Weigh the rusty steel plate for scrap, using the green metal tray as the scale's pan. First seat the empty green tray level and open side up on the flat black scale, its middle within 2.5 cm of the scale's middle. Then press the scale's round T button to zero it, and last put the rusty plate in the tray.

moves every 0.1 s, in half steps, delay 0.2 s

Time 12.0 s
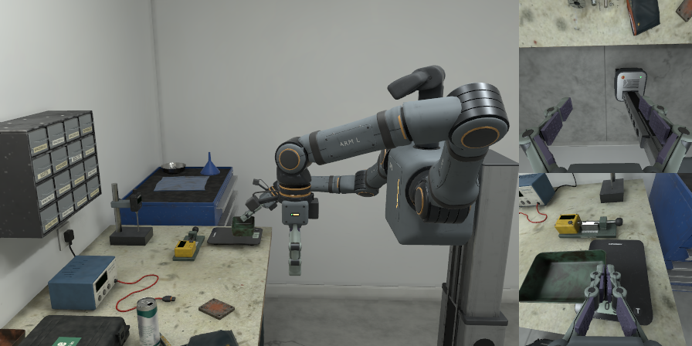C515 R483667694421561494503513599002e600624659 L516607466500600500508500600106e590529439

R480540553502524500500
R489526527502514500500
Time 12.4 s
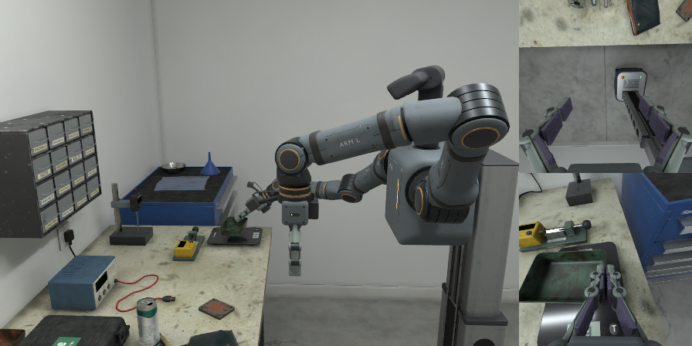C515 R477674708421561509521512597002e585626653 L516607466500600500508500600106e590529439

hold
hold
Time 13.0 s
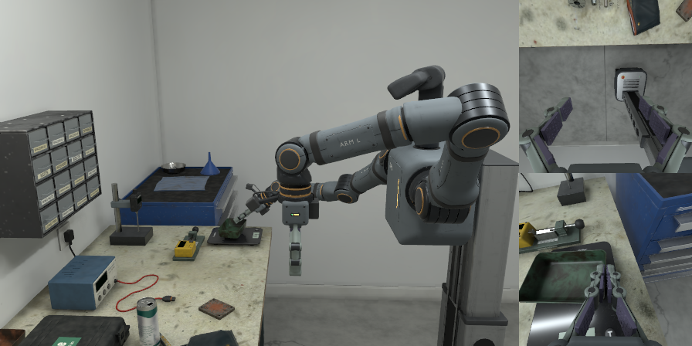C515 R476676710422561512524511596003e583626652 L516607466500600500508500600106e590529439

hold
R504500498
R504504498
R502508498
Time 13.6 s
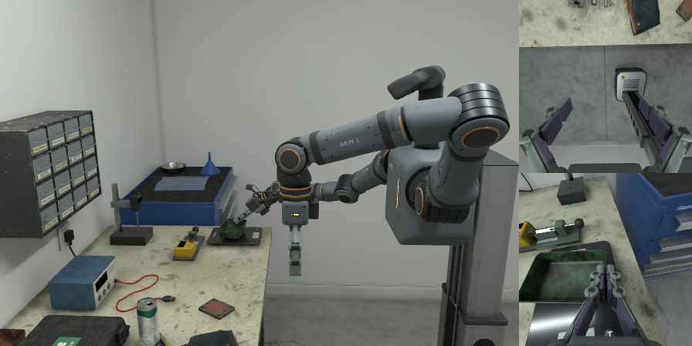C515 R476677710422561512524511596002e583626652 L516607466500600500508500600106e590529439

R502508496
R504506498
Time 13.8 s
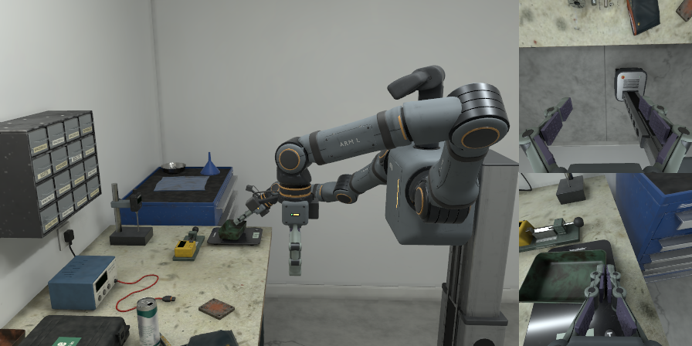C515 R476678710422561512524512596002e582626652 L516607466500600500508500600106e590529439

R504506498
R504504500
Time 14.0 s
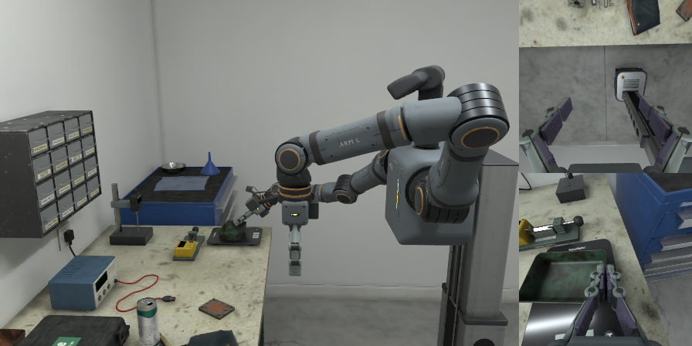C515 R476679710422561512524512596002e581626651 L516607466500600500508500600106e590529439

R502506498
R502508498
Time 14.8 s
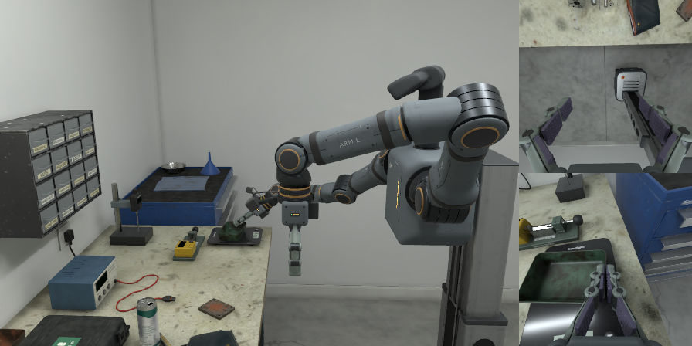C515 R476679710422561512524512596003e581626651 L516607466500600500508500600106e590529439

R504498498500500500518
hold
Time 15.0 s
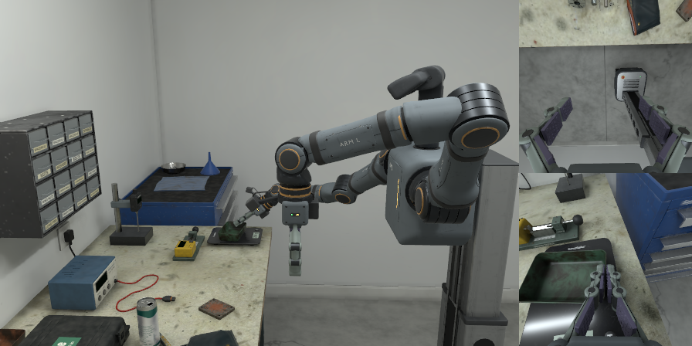C515 R476679710422561512524512596003e581626651 L516607466500600500508500600106e590529439

hold
hold
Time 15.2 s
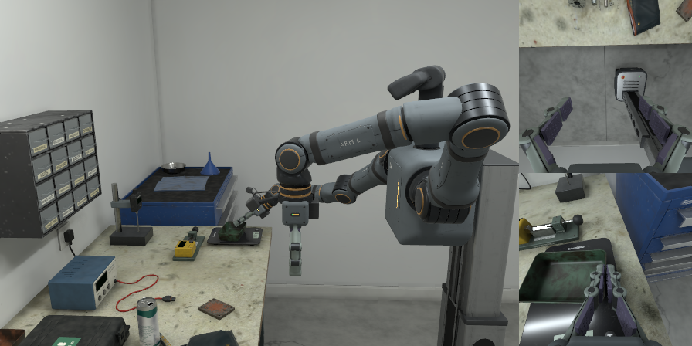C515 R476680710422561512524512596007e581626651 L516607466500600500508500600106e590529439

R502494498
R504480498
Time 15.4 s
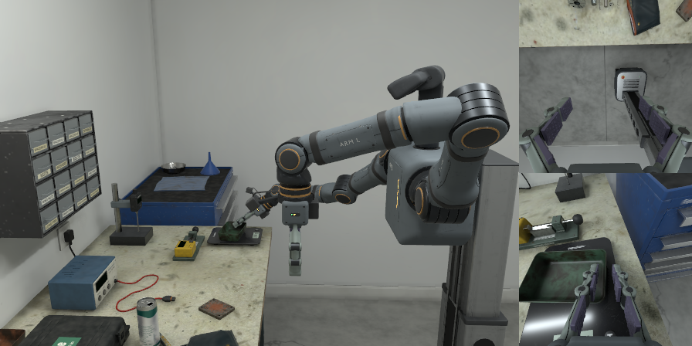C515 R476680710422561512524512596024e581626651 L516607466500600500508500600106e590529439

R504460498
R510446499
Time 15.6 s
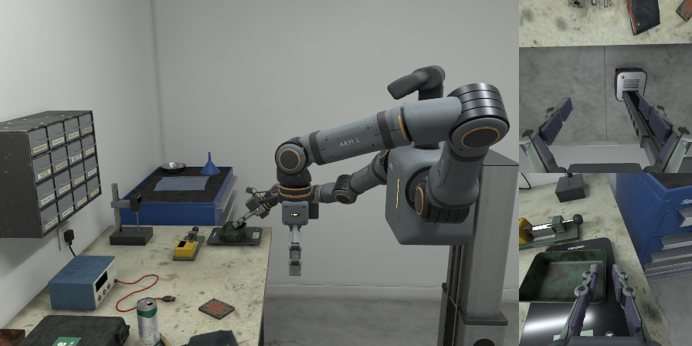C515 R476679710422561512524512596024e581626651 L516607466500600500508500600106e590529439

R516440496502498500476
R534450494506494501500
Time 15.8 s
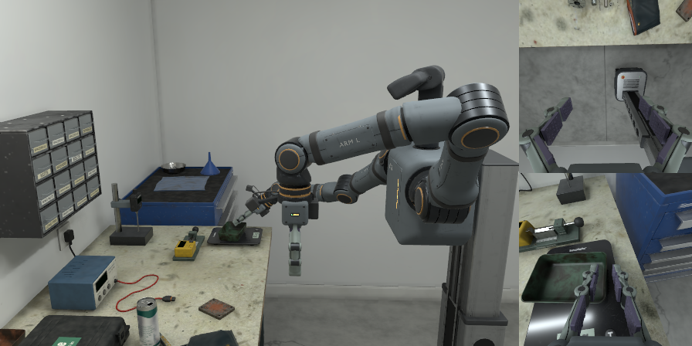C515 R476676710422561512524512596024e582626652 L516607466500600500508500600106e590529439

R553464488508488503500
R573482486510484503500
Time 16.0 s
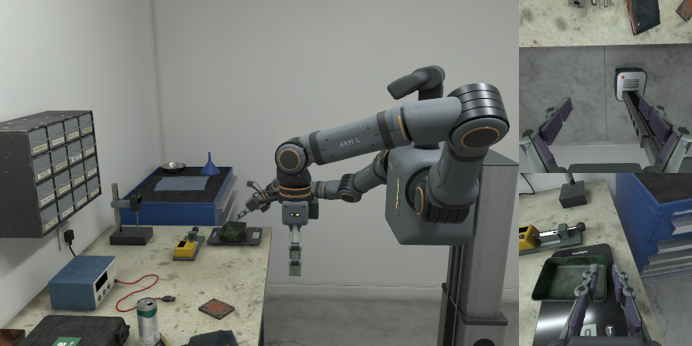C515 R477671710422561512524511597024e586625654 L516607466500600500508500600106e590529439

R584494480513482505500
R582502481512482503500
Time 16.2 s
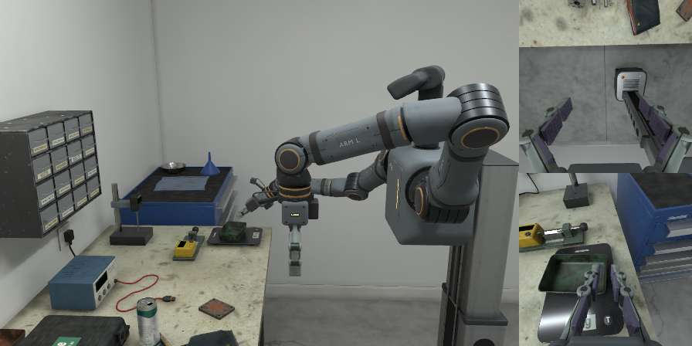C515 R482669709421560512521508598014e592625657 L516607466500600500508500600106e590529439

R572510482510484503500
R553524486
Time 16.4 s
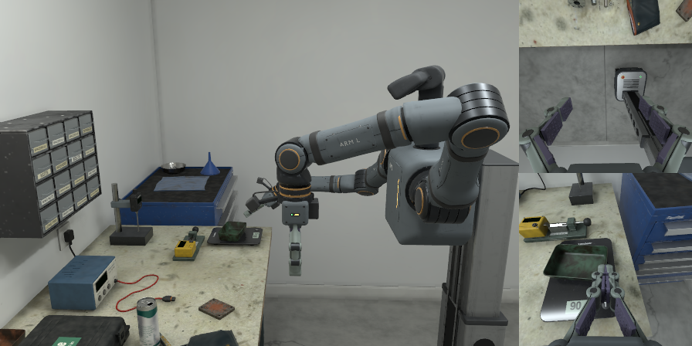C515 R489668708420559510515504599000e602622660 L516607466500600500508500600106e590529439

R537542492504494502500
R524554495502496502500
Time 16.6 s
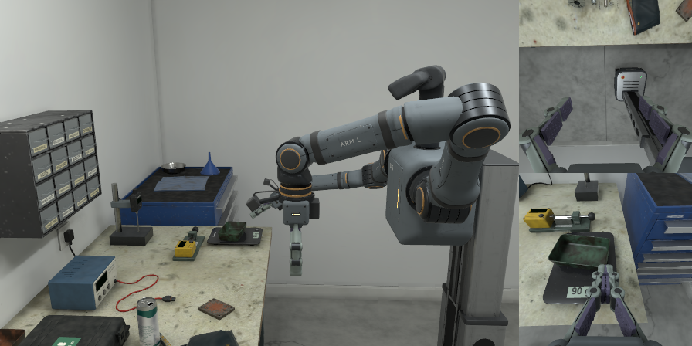C515 R495669706419558508511502599000e609617664 L516607466500600500508500600106e590529439

R514556496
R508540497
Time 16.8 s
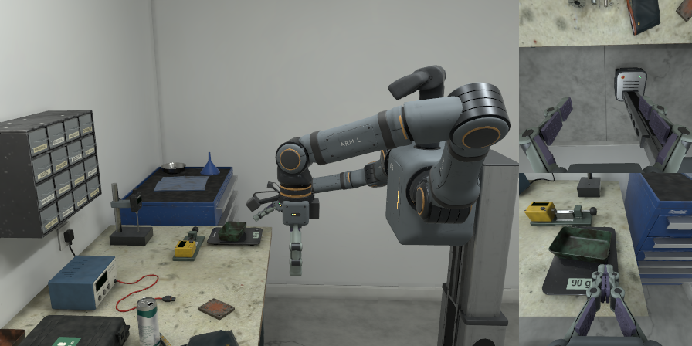C515 R497673706419558507510501600000e612616664 L516607466500600500508500600106e590529439

R504520498
R504504498
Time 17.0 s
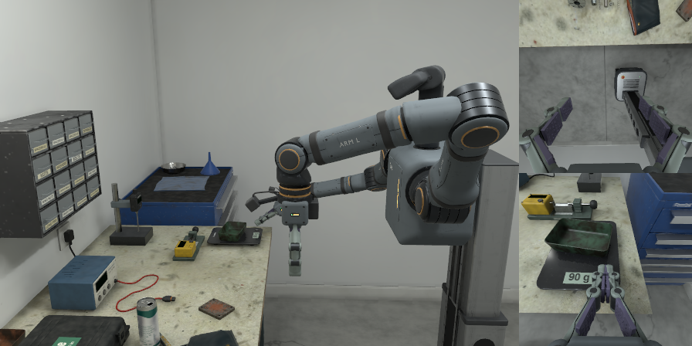C515 R498678705418557507509500600000e612619663 L516607466500600500508500600106e590529439

hold
hold
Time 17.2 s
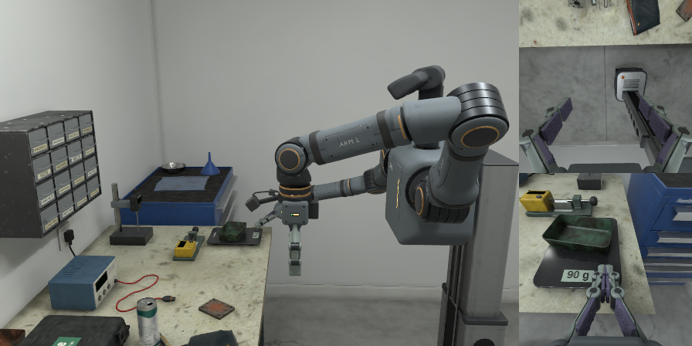C515 R498680705418557507508500600000e611621661 L516607466500600500508500600106e590529439

hold
R502500500
R502502500
R502506498
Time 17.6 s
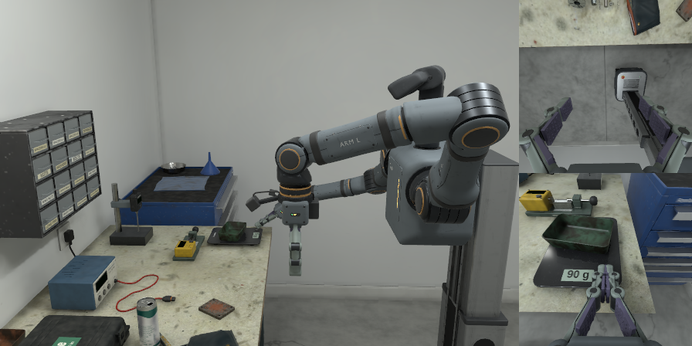C515 R499680705418557507509500600000e611621661 L516607466500600500508500600106e590529439

R502506498
R502506498
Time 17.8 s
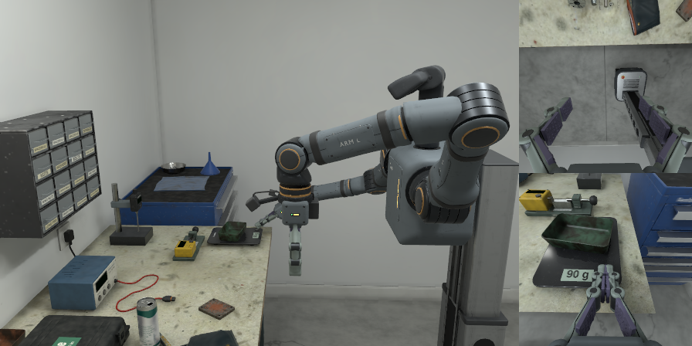C515 R499681705419558507509500600000e611622661 L516607466500600500508500600106e590529439

R504504498
R504504498
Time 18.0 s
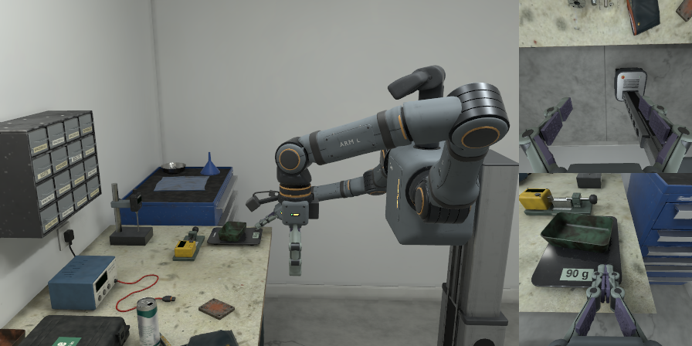C515 R499681705419558507509500600000e611622661 L516607466500600500508500600106e590529439

R504506498
R502508500
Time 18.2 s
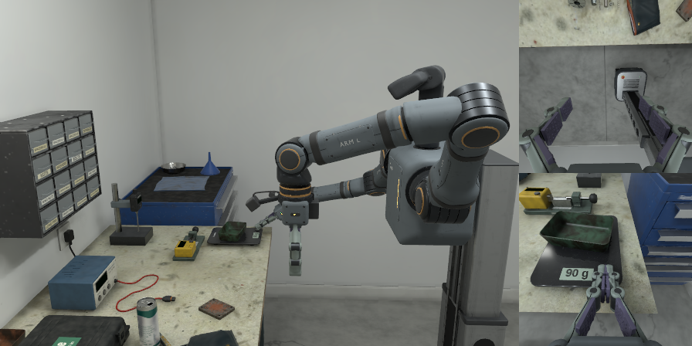C515 R499682705418558507508500600000e610623660 L516607466500600500508500600106e590529439

R502508500
R502510500
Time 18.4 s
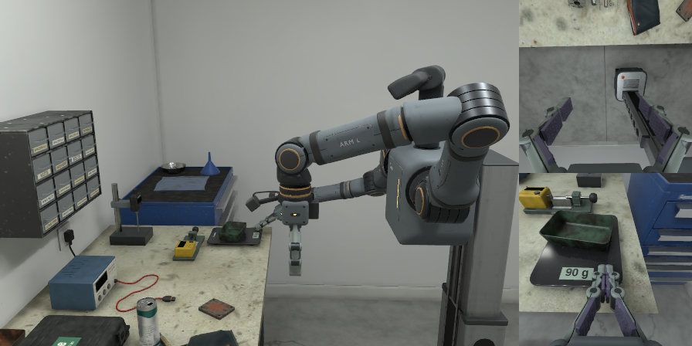C515 R499682705418557507509500600000e610623660 L516607466500600500508500600106e590529439

R502512500
R500500500
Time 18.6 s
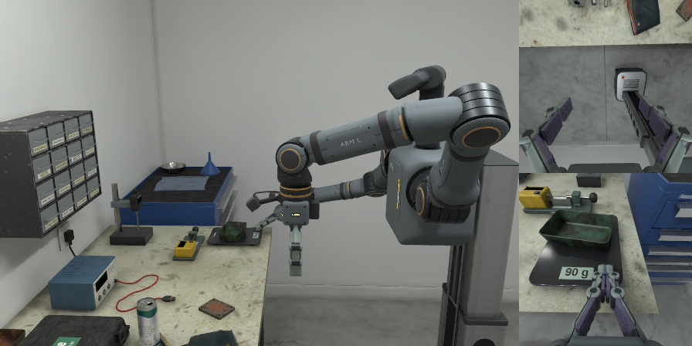C515 R499683705418557507509500600000e610624660 L516607466500600500508500600106e590529439

R502500500
hold
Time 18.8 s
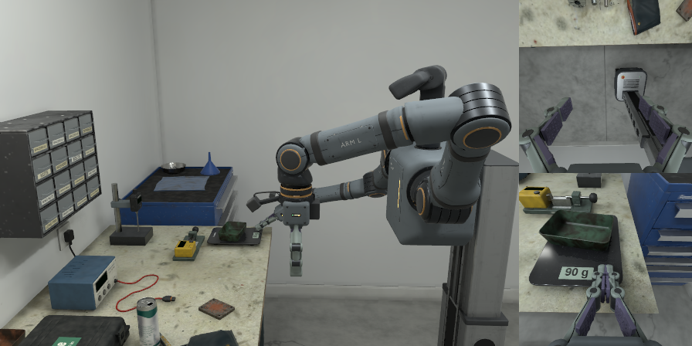C515 R499683705418557507509500600000e610624660 L516607466500600500508500600106e590528439

R502500500
hold
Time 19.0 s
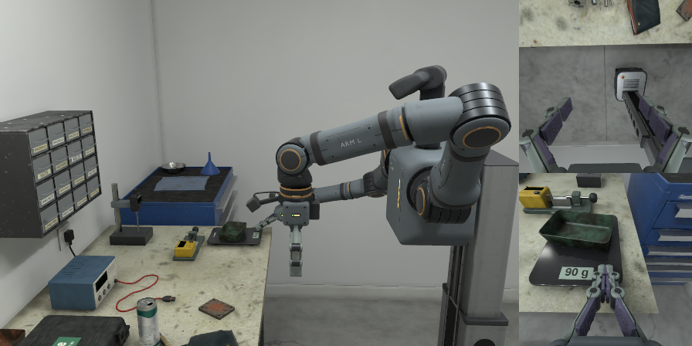C515 R499683705418557507509500600000e610624660 L516608466500600500508500600106e590528439

hold
R502476496500498500500
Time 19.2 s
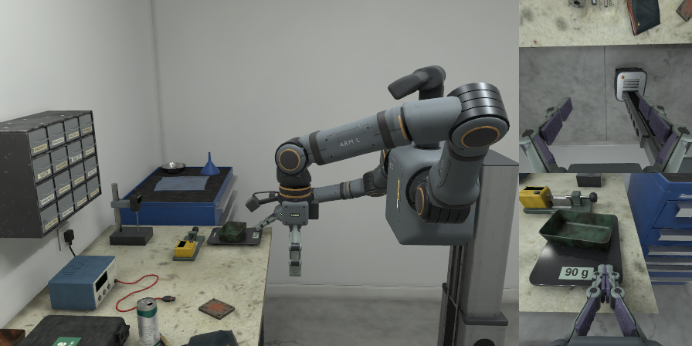C515 R499683705418557507508500600000e610623660 L516607466500600500508500600106e590528440

R501452490500496500500
R497426474500490498500
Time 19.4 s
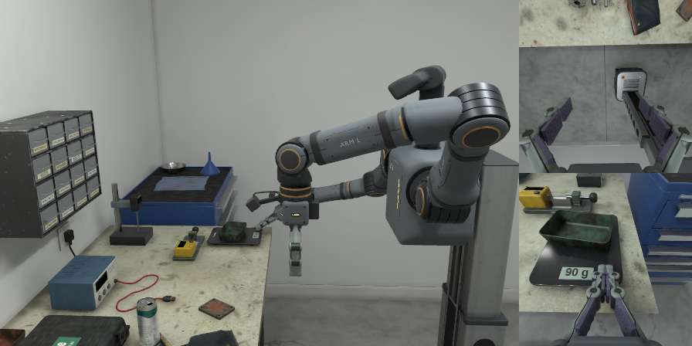C515 R499683705418557507509500600000e610624660 L516607466500600500508500600106e590529439

R493418453500486498540
R485432419500480498540
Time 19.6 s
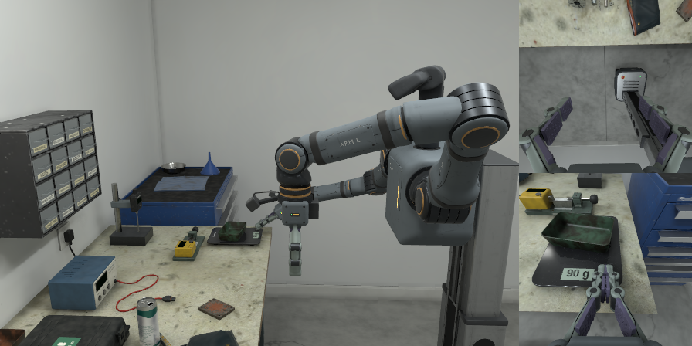C515 R499680705418557506508500600000e611621662 L516607466500600500508500600106e590529439

R480454392500478500540
R474478372500474500540
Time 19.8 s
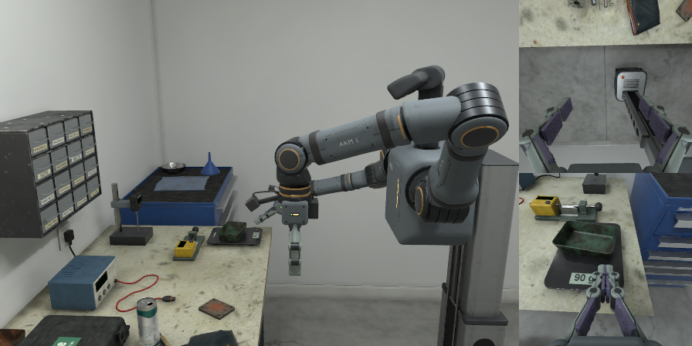C515 R498673702419558504504500600000e613615665 L516607466500600500508500600106e590529439

R473490366500474500540
R473496366500474500540
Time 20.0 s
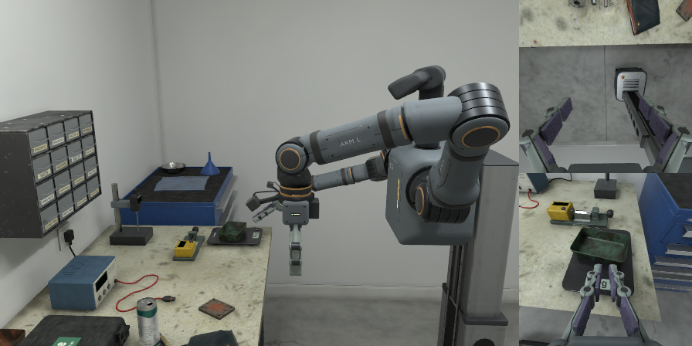C515 R496669694419558499498500600019e615610667 L516607466500600500508500600106e590529439

R473498366500474500540
R473498366500474500540
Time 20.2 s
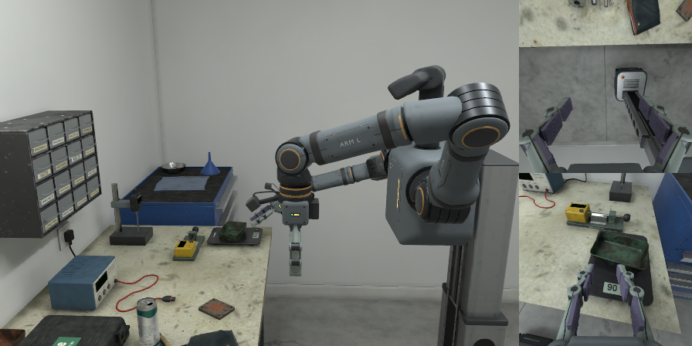C515 R494668683419559493491500600047e615610667 L516607466500600500508500600106e590529439

R473498366500474498532
R473498366500476498500
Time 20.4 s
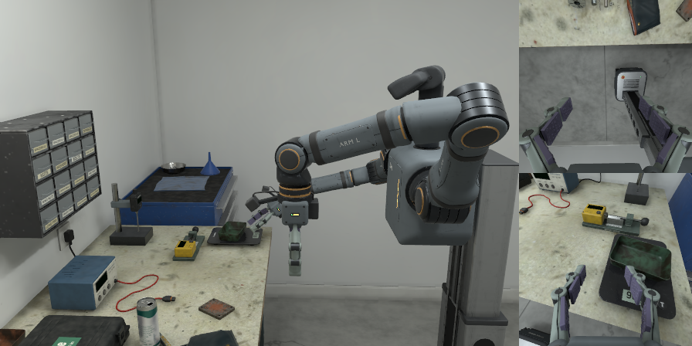C515 R491668672420559487484500599075e615614665 L516607466500600500508500600106e590528439

R473498366500476498500
R473498366500476500500
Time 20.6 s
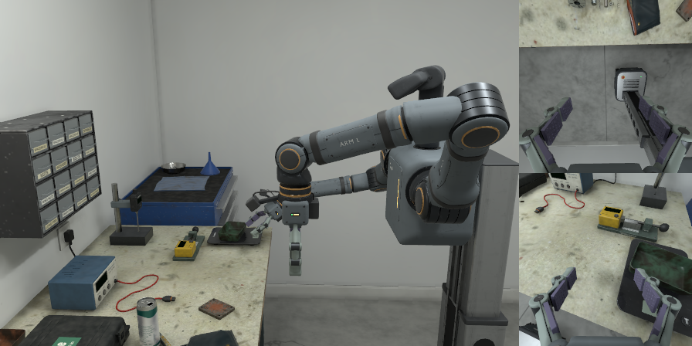C515 R489668660421559481476500597102e613621661 L516607466500600500508500600106e590528439

R473498368500474500500
R473498368500474500500
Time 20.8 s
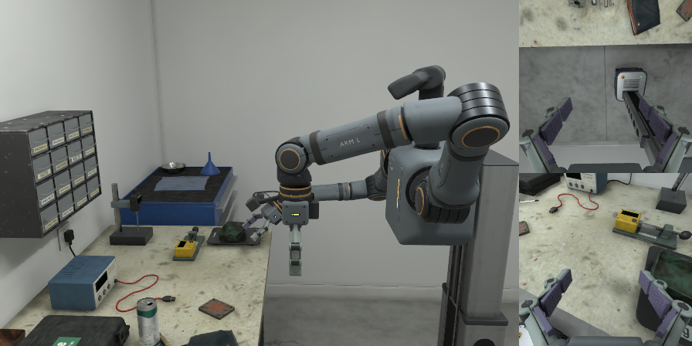C515 R486668649423560476470500595106e611628657 L516607466500600500508500600106e590528439

R473498368500474498500
R475498368500476498500
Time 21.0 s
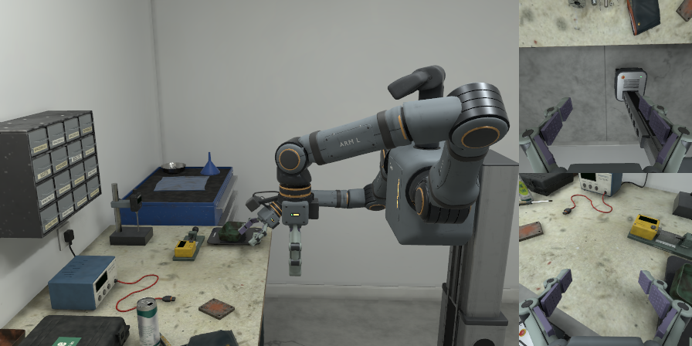C515 R484668638425560471463499593106e608636650 L516607466500600500508500600106e590528439

R475498368500476498500
R475498368500476498500
